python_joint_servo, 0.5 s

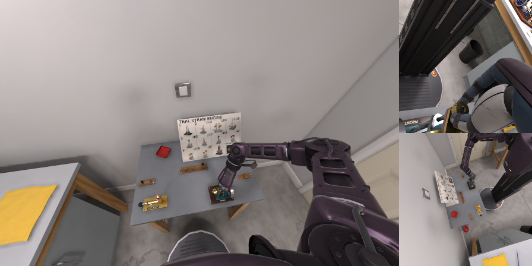R joints 63 52 -103 94 109 -62 -108, 332 -181 190, 1 0 -100, -74 67 0, 2, tips 13 28 104, 13 48 105, 5 37 60, -9 34 54, -18 33 49. Torso joints 871. Base. Camera 128 -16 830, 65 -11 -75, -17 -99 0
arm.servo_j([1.092, 0.900, -1.805, 1.647, 1.910, -1.091, -1.890])
arm.gripper.move(0.002)
arm.move_thumb(0.013, 0.028, 0.104)
arm.move_index(0.013, 0.048, 0.105)
arm.move_middle(0.005, 0.037, 0.060)
arm.move_ring(-0.009, 0.034, 0.054)
arm.move_little(-0.018, 0.033, 0.049)
torso.move(0.871)
base.move(0.000, 0.000, 0.000)

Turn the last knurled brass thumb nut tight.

arm.servo_j([1.018, 1.115, -1.824, 1.852, 1.798, -0.533, -1.198])
arm.gripper.move(0.000)
arm.move_thumb(0.014, 0.041, 0.100)
arm.move_index(0.015, 0.034, 0.100)
arm.move_middle(0.005, 0.037, 0.056)
arm.move_ring(-0.009, 0.034, 0.051)
arm.move_little(-0.017, 0.033, 0.046)
